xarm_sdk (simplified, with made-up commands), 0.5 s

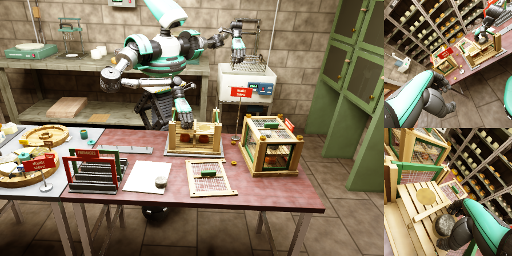R 411 -171 134, 0 0 -100, 97 -25 0, 72, tips 15 3 124, 21 90 125, 4 90 125, -12 91 122, -28 99 105. L 323 307 384, 0 0 -100, -79 61 0, 32, tips 15 -24 124, 21 -70 125, 4 -70 125, -13 -71 122, -28 -73 109. Base. Camera 1325 -1009 766, -63 61 -47, 68 73 3
right.set_servo_cartesian([410.9, -170.6, 134.5, -179.8, 0.2, 75.7])
right.set_gripper_position(635)
right.move_thumb(14.6, 3.2, 124.4)
right.move_index(20.9, 90.1, 125.4)
right.move_middle(3.5, 89.7, 125.3)
right.move_ring(-12.3, 90.5, 121.7)
right.move_little(-28.1, 98.8, 105.3)
left.set_servo_cartesian([323.2, 306.5, 383.7, 179.7, -0.1, -127.4])
left.set_gripper_position(280)
left.move_thumb(14.9, -23.5, 124.4)
left.move_index(21.3, -70.2, 125.2)
left.move_middle(4.3, -70.1, 125.5)
left.move_ring(-12.6, -70.7, 121.8)
left.move_little(-27.6, -72.6, 109.2)
base.move(0.0, 0.0, 0.0)

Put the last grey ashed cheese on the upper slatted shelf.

right.set_servo_cartesian([410.9, -170.5, 145.7, -179.8, 0.2, 75.7])
right.set_gripper_position(637)
right.move_thumb(14.7, 2.7, 124.4)
right.move_index(20.9, 90.4, 125.4)
right.move_middle(3.6, 90.0, 125.3)
right.move_ring(-12.3, 90.9, 121.7)
right.move_little(-27.0, 92.3, 108.3)
left.set_servo_cartesian([322.9, 306.7, 384.0, 179.7, -0.1, -127.4])
left.move_thumb(14.8, -23.7, 124.3)
left.move_index(21.3, -71.0, 125.0)
left.move_middle(4.3, -70.2, 125.5)
left.move_ring(-12.6, -70.5, 121.7)
left.move_little(-27.8, -72.0, 109.2)
base.move(0.1, 0.0, 0.0)
